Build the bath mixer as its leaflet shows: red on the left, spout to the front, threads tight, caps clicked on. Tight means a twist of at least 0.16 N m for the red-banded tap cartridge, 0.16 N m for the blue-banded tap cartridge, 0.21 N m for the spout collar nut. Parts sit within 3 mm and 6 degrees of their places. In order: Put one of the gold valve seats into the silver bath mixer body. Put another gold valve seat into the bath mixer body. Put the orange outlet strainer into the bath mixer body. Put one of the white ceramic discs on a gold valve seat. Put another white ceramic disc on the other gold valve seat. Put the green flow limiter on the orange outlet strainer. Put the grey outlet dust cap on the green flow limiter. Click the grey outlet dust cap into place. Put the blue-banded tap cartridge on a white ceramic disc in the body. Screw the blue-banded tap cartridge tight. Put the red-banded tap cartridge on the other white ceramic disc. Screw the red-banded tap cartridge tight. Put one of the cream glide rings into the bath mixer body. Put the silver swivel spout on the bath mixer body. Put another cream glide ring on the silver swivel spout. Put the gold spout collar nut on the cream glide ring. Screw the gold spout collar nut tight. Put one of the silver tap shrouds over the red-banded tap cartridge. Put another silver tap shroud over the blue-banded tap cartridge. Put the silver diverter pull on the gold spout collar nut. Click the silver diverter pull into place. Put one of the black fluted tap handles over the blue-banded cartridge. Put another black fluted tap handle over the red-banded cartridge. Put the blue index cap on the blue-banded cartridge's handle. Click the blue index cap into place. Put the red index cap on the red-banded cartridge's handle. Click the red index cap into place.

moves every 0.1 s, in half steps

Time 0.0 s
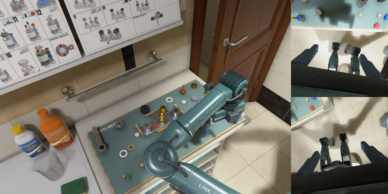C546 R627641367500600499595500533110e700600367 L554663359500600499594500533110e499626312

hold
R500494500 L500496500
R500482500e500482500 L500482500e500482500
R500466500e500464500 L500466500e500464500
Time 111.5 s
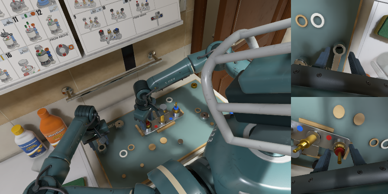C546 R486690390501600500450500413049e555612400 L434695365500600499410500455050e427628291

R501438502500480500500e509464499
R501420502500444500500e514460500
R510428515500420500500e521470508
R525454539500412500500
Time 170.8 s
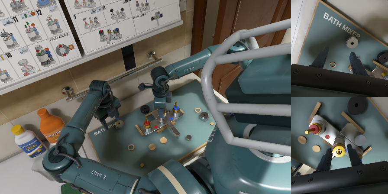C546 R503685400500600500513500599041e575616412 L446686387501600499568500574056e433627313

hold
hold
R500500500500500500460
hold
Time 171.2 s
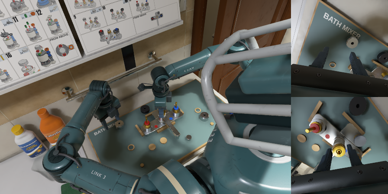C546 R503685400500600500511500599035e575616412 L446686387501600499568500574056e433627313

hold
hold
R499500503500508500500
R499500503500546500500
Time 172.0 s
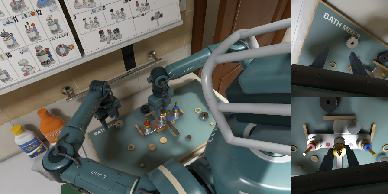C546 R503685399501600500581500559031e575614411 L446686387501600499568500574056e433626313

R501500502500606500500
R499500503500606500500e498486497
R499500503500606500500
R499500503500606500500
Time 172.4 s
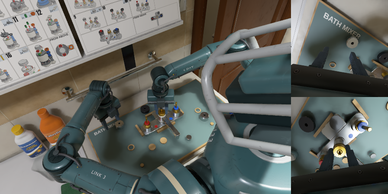C546 R503685400501600500599499484030e574612411 L446686387501600499568500574056e433626313

R500500500500606500500
R500500500500604500500
R500500500500604500500e495486496
R498500501500606500500
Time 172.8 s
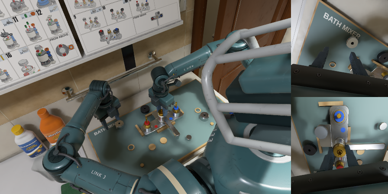C546 R503685400501600499558499418030e574610410 L446686387501600499568500574056e433626313

R498500501500606500500
R498502501500606500500
R497502502500606500500e493482493
R497502502502606499500
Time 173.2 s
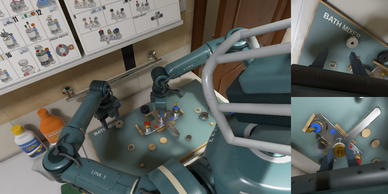C546 R503685399501600499481499402030e573607409 L446686387501600499568500574056e433626313

R498502504503606501500
R498502504503606501500
R499502506503606501500
R499502506503606501500
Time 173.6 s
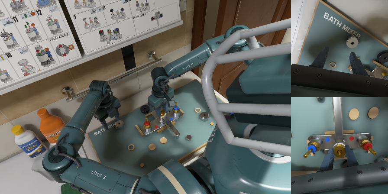C546 R503685399500600499417500445030e572603408 L446686387501600499568500574056e433626313

R499502506502598499500
R500502507502560499500
R500502507502522499500
hold
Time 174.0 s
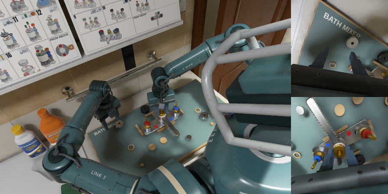C546 R503685399500600499402500479030e571602407 L446686387501600499568500574056e433626313

hold
R500502507502538499500e495486492
R500502507502570499500
R502502506502552499500
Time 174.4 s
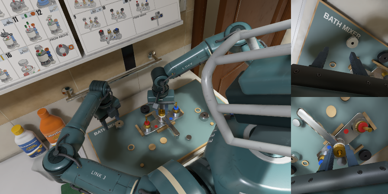C546 R503685399500600499400500509030e571599406 L446686387501600499568500574056e433627313

R502502506502520499500
hold
hold
R502502506502502499526
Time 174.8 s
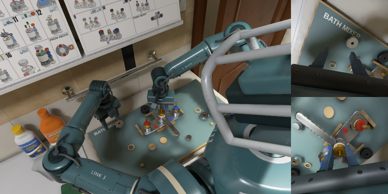C546 R503685399500600499401500513030e570599405 L446686387501600499568500574056e433627313

hold
hold
R501500502
hold
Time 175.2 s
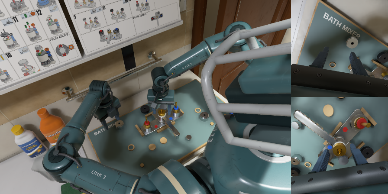C546 R503685400500600500401501514056e570599405 L446686387501600499568500574056e433627313

hold
R500498500 L501502502
R500490500 L506508513
R500480500500494500500 L512516526
R503470501500464500500 L515530535
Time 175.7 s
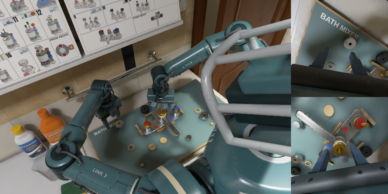C546 R503683400500600500401500512056e571598405 L447688390501600499568500574056e434627316

R509464499500434500500 L518542540
R520466502500420500500 L517540534499500503500
R533474503499416498500 L512528526
R544484503499416498500 L506516513
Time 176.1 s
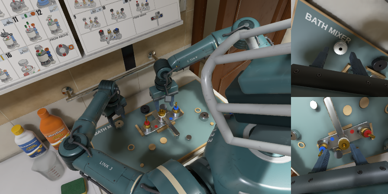C546 R508676400501600500410500457056e577597408 L450695397499600499568501574056e439631324

R552492503500416500500
R556498502500416500500
R559504503500418500500e556504514
R559510503499418498500e555506512
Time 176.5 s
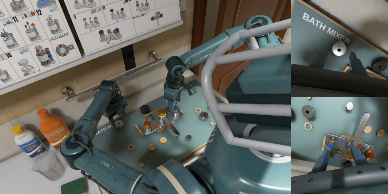C546 R520675401500600500452500412056e590598411 L451696397499600499568501574056e439631324

R557514504499416498500e555514512
R555516505499416498500e554518511
R557518504500418500500e556514507
R556522502500416500500
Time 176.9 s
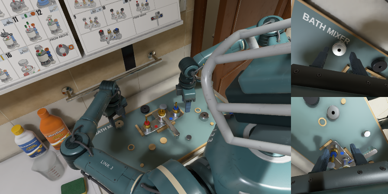C546 R532679402500600500514500401056e602601414 L450696397499600499568501574056e439631324

R553522502499416498500
R553526505499416498500
R553528505500416500500
R552530503500416500500
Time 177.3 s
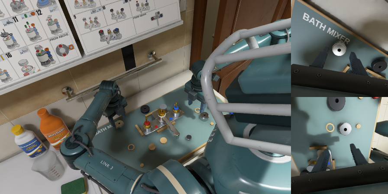C546 R544684403500600500570500428056e614606414 L450696397499600499568501574056e439631324

R547532503500416500500e537516495
R539534501499418498500
R532534501499416498500
R520530502500416500500
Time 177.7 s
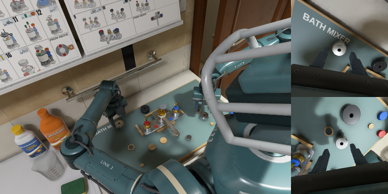C546 R553692403501600500599499484056e621610414 L450696397499600499568501574056e439631324

R510524501500422500500
R504512500500452500500
R500504500500484500500
hold
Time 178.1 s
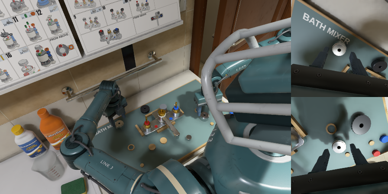C546 R554695403501600500598499521056e622612414 L450696397499600499568501574056e439631324

hold
L498518501
L498534501
L500538500
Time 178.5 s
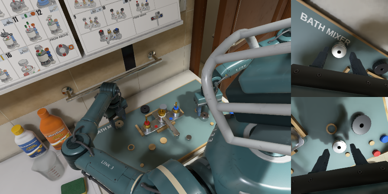C546 R554695403501600500598499521056e622612414 L450700397499600499568501574056e440633325

L500528500
L500514500502500499500
hold
hold
